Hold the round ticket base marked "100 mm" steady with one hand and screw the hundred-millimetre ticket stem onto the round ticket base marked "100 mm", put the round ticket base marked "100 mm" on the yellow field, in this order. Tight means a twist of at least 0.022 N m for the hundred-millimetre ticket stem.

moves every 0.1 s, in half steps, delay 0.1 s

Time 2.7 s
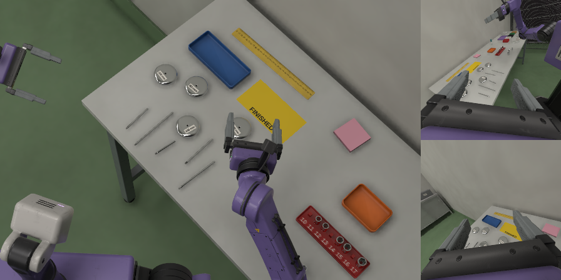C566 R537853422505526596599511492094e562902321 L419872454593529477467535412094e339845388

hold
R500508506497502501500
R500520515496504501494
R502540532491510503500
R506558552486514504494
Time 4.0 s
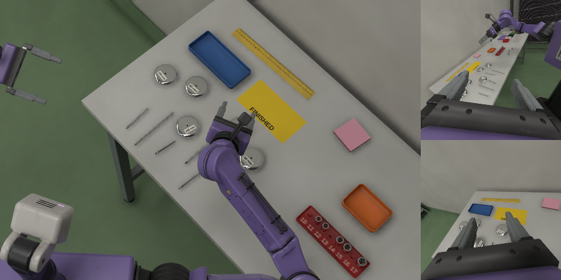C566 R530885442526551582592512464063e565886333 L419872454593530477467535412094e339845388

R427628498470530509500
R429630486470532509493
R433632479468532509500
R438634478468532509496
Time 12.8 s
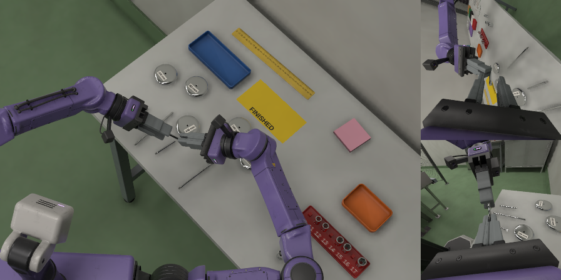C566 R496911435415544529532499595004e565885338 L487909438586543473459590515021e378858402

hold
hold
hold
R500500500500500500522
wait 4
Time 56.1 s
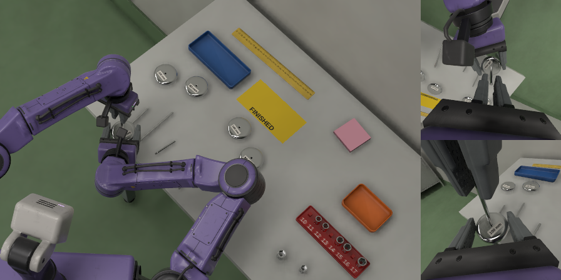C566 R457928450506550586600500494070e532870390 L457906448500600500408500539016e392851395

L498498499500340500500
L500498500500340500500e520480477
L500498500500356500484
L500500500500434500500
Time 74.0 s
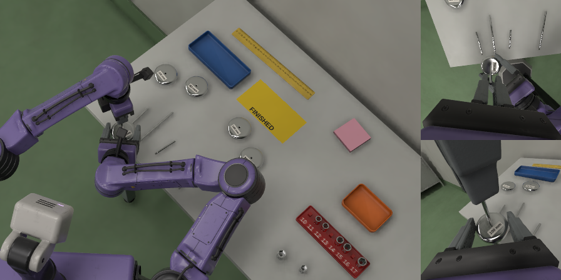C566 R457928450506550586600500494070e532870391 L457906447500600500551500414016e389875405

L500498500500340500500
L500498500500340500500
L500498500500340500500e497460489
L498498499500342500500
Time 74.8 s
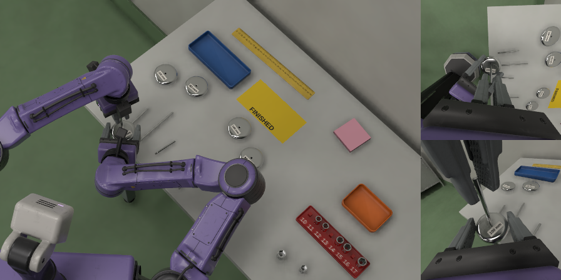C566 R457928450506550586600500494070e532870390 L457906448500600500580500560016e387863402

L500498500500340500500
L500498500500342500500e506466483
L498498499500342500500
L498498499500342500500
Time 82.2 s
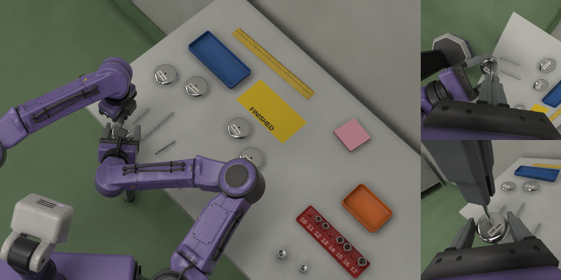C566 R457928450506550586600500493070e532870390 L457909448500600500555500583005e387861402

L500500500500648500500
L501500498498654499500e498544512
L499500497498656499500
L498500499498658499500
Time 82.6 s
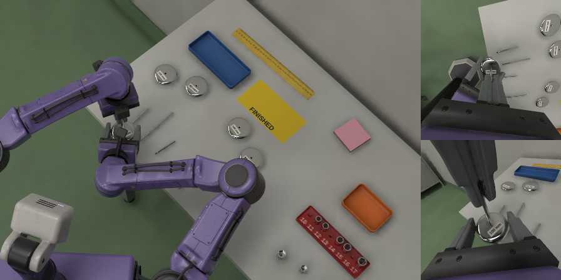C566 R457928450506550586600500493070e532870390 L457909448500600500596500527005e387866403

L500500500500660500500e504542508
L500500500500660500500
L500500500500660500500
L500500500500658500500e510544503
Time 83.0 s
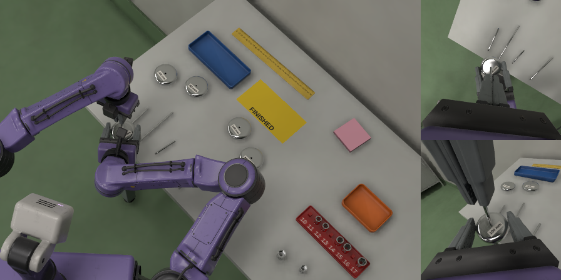C566 R457928450506550586600500493070e532870390 L457909448499600500585500447005e387873405

L500500500501658498500
L500500500501658498500
L500500500500652500500e513538500
L498500499500614500500
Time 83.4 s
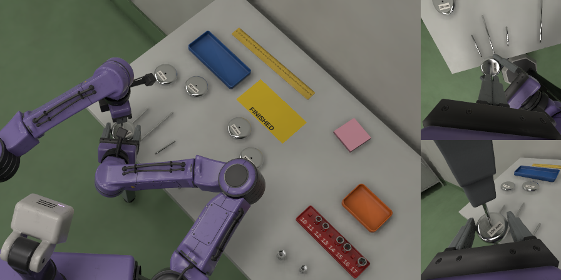C566 R457928450506550586600500493070e532870390 L457909448500600500518500402005e389879405

L501500498500568500525
hold
hold
hold
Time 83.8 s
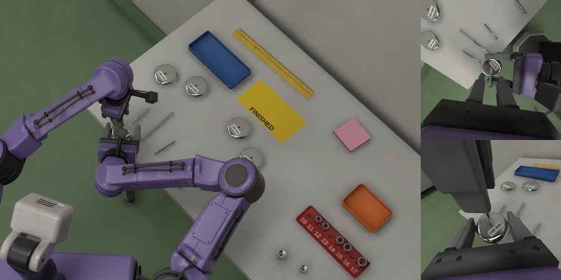C566 R457928450506550586600500494070e531870391 L457909448500600500469500405030e390882405

hold
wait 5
L498478499500490500508
L498454499500480500519
L491426495501468498500
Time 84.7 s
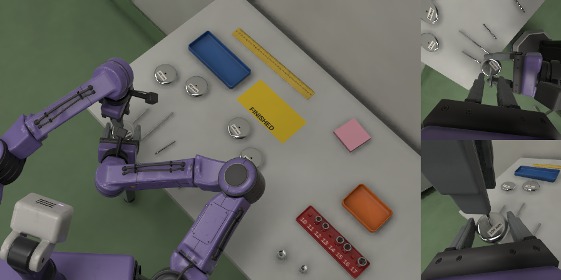C566 R457928450506550586600500494070e531870391 L457908448500600500469500405032e390882405

R503498499 L481412488502460492500e473444500
R514498502 L456422473506462483500e415470515
R531500508 L432444457511466472500e364508523
R560500515500504500500 L408464445515472465500e327536522
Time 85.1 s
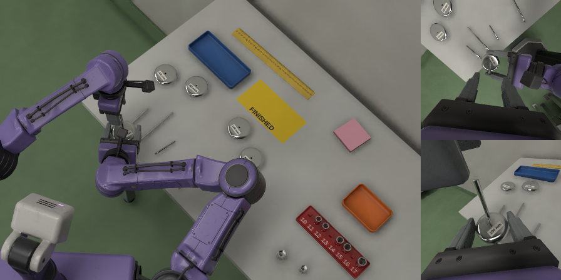C566 R458928450506550586600500494070e532870390 L455897446503600502487502401049e386874405

R589502523500506500500 L397478435517474461500e319554509
R617504529500508500500 L394482432517476461500e324564492
R636504533500508500500 L398484433517478461500
R646504536500508500500 L413486443515482467500
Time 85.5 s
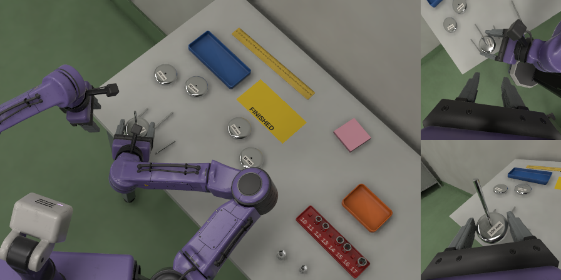C566 R469928454507550586600500492070e541872384 L441892438521597513503512401049e360881408

R650504538500510500500 L431490455510486474500
R652504538502510501500 L455494471
R654506537500510500500 L476498484502496492500
R654506537500510500500
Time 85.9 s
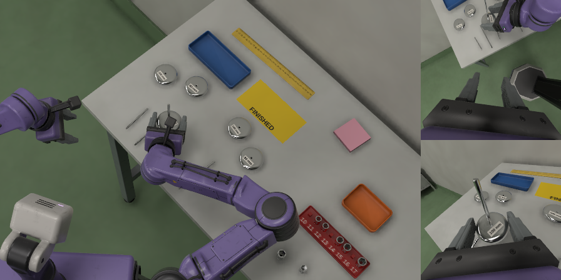C566 R491929459511550586599500487070e553876370 L429890430535591522514518403049e343888404

R654504537501508498500
R652504536503508499500
R652504536502508501500
R652504536500510500500
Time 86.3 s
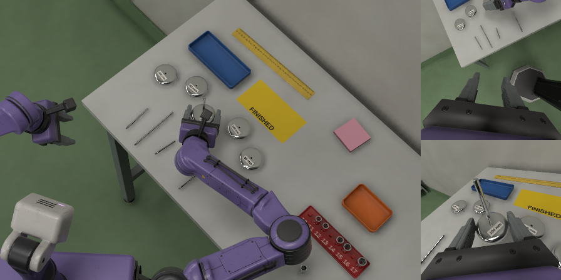C566 R514930466515550585598500483070e560880358 L428890429536591523514519403049e341888403

R652504536500510500500
R652504536500510500500
R650504536500510500500
R640512535e502510492
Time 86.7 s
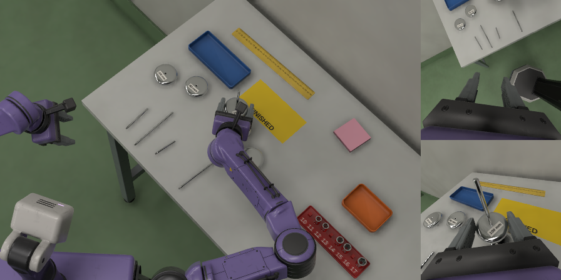C566 R537931472519550584598500478070e562882352 L428890430536591523514519403049e341888403

R625522530503506499500
R592540521503506499500
R558554515
R529562507
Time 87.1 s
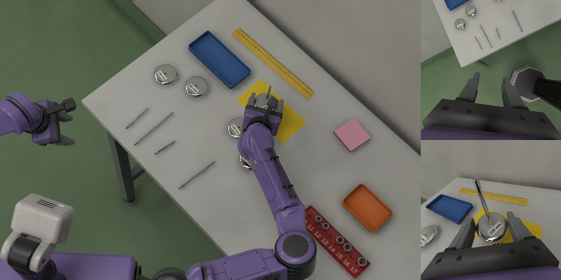C566 R558934477522550584597500475070e562883352 L428890430536591523514519403049e341888403

R512562502
R503548499
R499532497
hold
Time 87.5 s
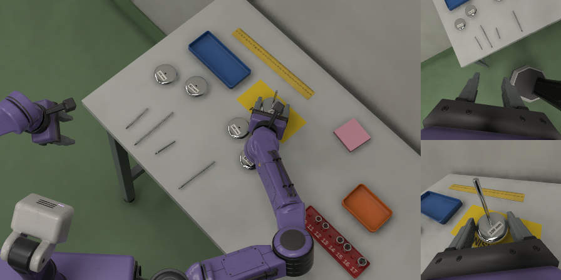C566 R561943478523549584596500473070e561885354 L428890430536591523514519403049e341888403

R498504499
hold
hold
hold
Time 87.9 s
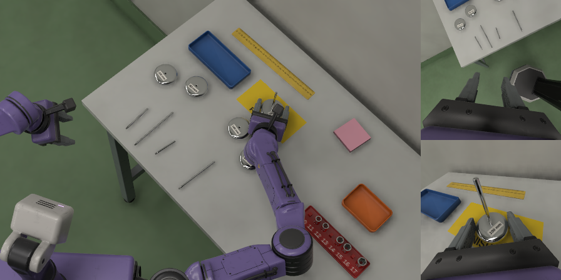C566 R561945477523549584596500473070e561885355 L428890429536591523514519403049e341888403

hold
hold
L499500502
hold
hold
R500502500497500501520
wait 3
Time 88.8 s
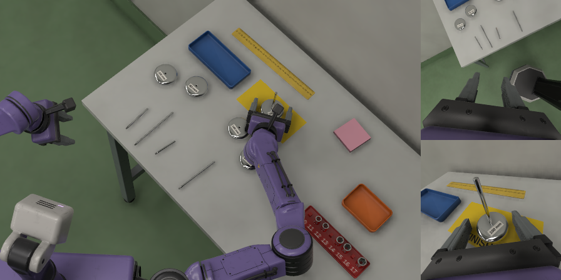C566 R561945477523550583596500473089e561885355 L428890430536591523514519403049e341889403

R498494493
R493476475
R488448454497500501500
R483418436493500502500
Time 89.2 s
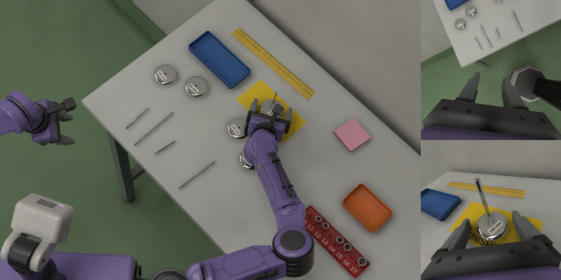C566 R561944476523550583596500473090e561885354 L428890430536591522514518403049e341889403

R480398426484500503500
R480388426477500507500
R479392434472498510500
R480408445472498510500
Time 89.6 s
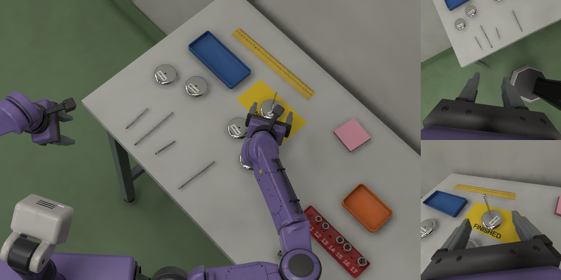C566 R559929465523557579596500472090e564885342 L428890430536591522514519403049e341889403

R482430458477496507500
hold
R494478487
R499492496496500501500
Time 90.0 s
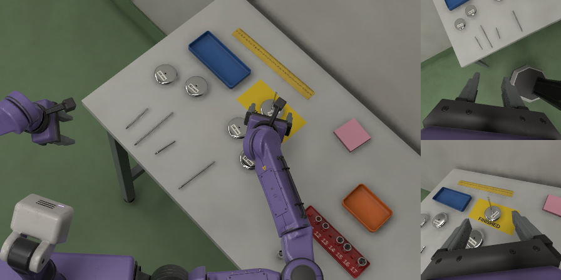C566 R556918459520566572596500474090e565885337 L428890430536591522514519403049e341889403

hold
hold
hold
hold
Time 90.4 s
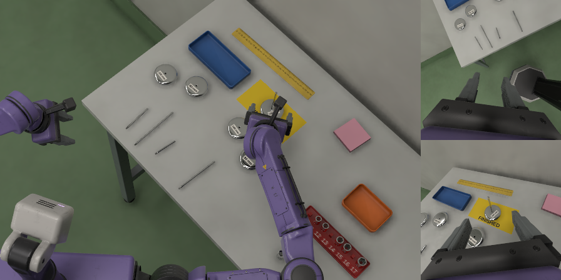C566 R556918459520567572596500474090e565885338 L428890430536591523514519403049e341888403

hold
hold
hold
hold
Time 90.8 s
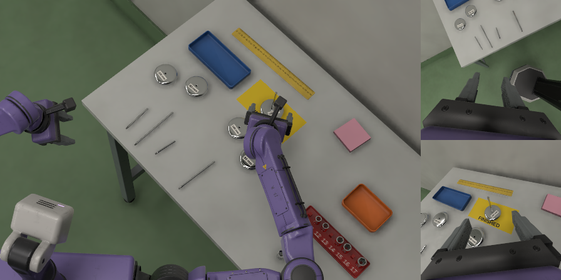C566 R556918459520567572596500473090e565885338 L428890430536591523514519403049e341888403

hold
hold
hold
hold
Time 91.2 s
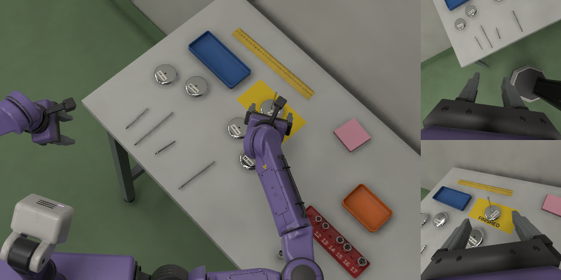C566 R556918459520567572596500473090e565885338 L428890430536591523514519403049e341888403

done
